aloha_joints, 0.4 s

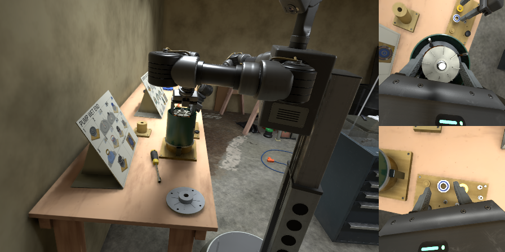R joints 80 55 -108 113 -38 -22 -81, 524 -276 74, 39 30 -87, 60 -80 0, 56. L joints 89 13 -90 110 -67 -15 -61, 479 -39 199, 19 -42 -89, -91 -42 0, 89. Torso joints 847. Base. Camera 179 981 575, 23 -89 -39, -95 -29 10
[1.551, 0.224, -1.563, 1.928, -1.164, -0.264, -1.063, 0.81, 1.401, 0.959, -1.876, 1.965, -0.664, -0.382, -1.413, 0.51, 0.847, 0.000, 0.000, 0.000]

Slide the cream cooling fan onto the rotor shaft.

[1.526, 0.216, -1.580, 1.896, -1.157, -0.264, -1.089, 0.72, 1.402, 0.957, -1.876, 1.960, -0.665, -0.378, -1.413, 0.51, 0.846, 0.000, 0.000, 0.000]
